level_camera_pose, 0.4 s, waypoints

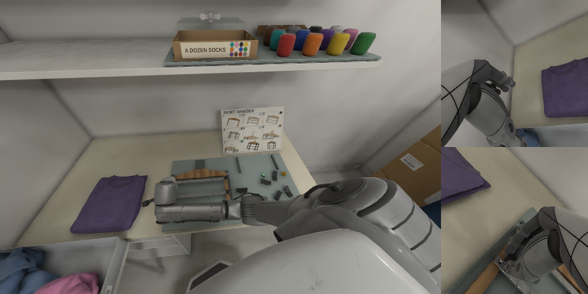R -251 708 354, 1 100 0, -35 0 94, 9, tips 16 37 134, 26 62 135, 7 64 135, -11 47 60. L -604 364 93, 0 100 0, 48 0 -88, 104, tips 9 10 133, 25 -112 135, 6 -113 135, -11 -113 131. Base. Head -29 46. Camera 1534, 0 72 70, 100 0 0
R437677339501600500465500594009t500500500i500500500m500500500r500500500 L349591273500600500548500412104t500500500i500500500m500500500r500500500 B500500500 E500500

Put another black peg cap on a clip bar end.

R435678339500600500465500594000t501513495i499493498m500493497
